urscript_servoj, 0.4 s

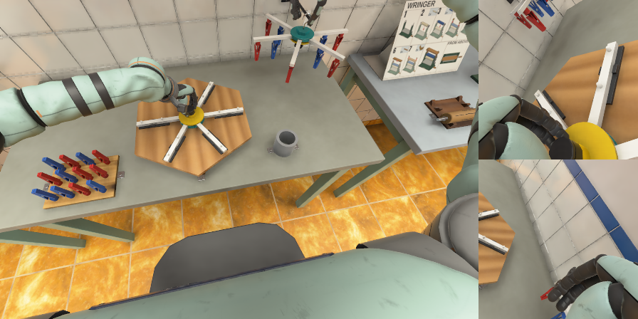R joints 78 69 -47 85 117 -86 24, 581 -265 352, 0 0 -100, 82 57 0, 26, tips 13 20 105, 18 59 105, 3 59 105. L joints 77 42 -77 90 74 -58 55, 560 52 121, -1 1 -100, -83 55 2, 25, tips 13 -21 104, 18 -58 105, 3 -59 105. Torso joints 278. Base. Camera 109 -14 587, 46 -10 -88, -19 -98 2
servoj([1.3625, 1.2016, -0.8130, 1.4807, 2.0472, -1.5028, 0.4205]) # right
rq_move(173) # right
set_thumb([0.013, 0.020, 0.105]) # right
set_index([0.018, 0.059, 0.105]) # right
set_middle([0.003, 0.059, 0.105]) # right
servoj([1.3411, 0.7404, -1.3418, 1.5697, 1.2895, -1.0135, 0.9668]) # left
rq_move(176) # left
set_thumb([0.013, -0.021, 0.104]) # left
set_index([0.018, -0.058, 0.105]) # left
set_middle([0.003, -0.059, 0.105]) # left
set_torso([0.278])
set_base([0.000, 0.000, 0.0000])

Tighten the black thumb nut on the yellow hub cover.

servoj([1.3633, 1.1999, -0.8139, 1.4790, 2.0466, -1.5036, 0.4205]) # right
servoj([1.2814, 0.6448, -1.1619, 1.1961, 2.1114, -1.1574, -0.4866]) # left
rq_move(224) # left
set_thumb([0.013, -0.029, 0.102]) # left
set_index([0.018, -0.052, 0.104]) # left
set_middle([0.003, -0.054, 0.104]) # left
